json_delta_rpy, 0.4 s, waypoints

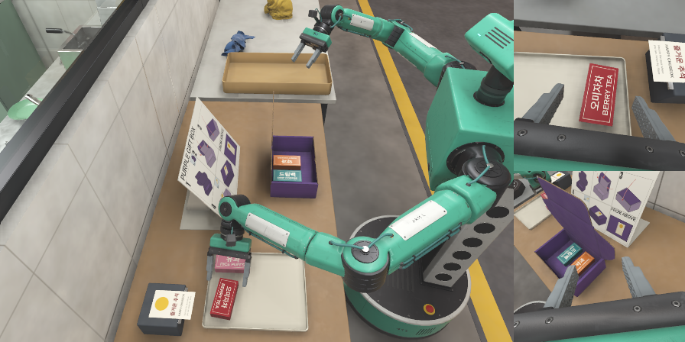R 627 -237 1126, 38 72 -58, 88 -47 0, 60. L 686 555 873, -5 66 -75, 100 7 0, 93. Base. Camera 479 960 1801, 18 -66 -73, -97 -25 -1

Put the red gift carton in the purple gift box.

{"right": {"position": {"x": -0.1, "y": 0.0, "z": 0.1}}, "left": {"position": {"x": -1.3, "y": 21.6, "z": -68.5}, "rotation": {"roll": -4.5, "pitch": -0.2, "yaw": -0.7}, "grip": 0.67}, "base": {"forward": -0.1, "left": 0.0, "turn_left": 0.0}}
